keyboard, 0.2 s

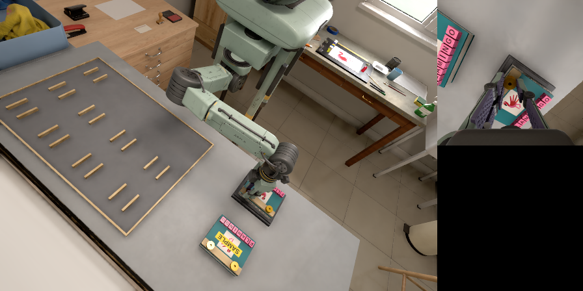R 307 697 300, 0 100 0, 3 0 100, 24. Base. Camera 1554, 21 80 55, 97 -26 0

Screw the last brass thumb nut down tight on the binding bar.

> e8 x24
